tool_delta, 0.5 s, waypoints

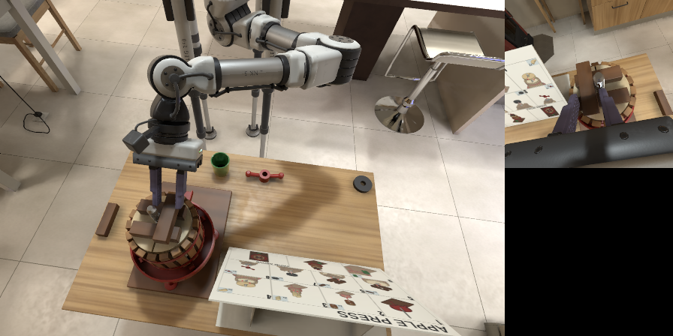R -140 476 202, -9 77 -64, -99 0 14, 33. Base. Camera 1504, 4 86 50, 100 -4 0

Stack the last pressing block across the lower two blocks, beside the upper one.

R487587488500500500519 B500500500
